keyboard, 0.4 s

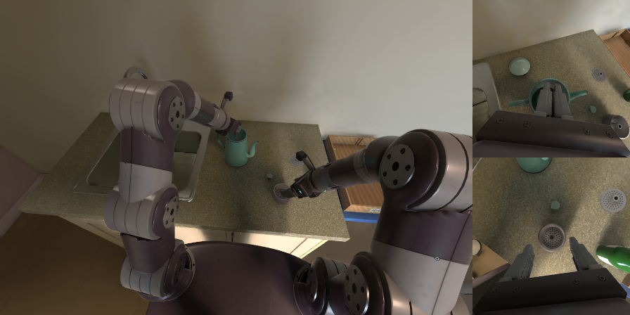R 204 601 333, -26 91 33, 77 -1 63, 70. L 2 518 565, 41 74 53, 79 0 -61, 8. Base. Camera 709, 0 78 62, 100 0 0

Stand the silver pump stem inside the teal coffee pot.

L> f31 s1 q1 x8
